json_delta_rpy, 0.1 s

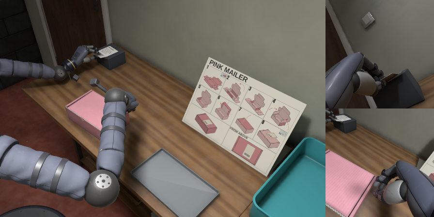R 556 -160 920, -9 37 -93, 97 24 0, 3, tips 15 38 124, 23 56 125, 6 56 125, -9 40 66, -22 39 60. L 784 305 866, 91 -1 -41, -41 0 -91, 0, tips 15 -40 124, 21 -51 125, 4 -52 124, -14 -50 123, -27 -49 110. Base. Camera 41 -922 1750, 52 53 -67, 71 -71 0

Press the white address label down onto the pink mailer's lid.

{"left": {"position": {"x": -0.8, "y": 0.0, "z": 9.9}}}
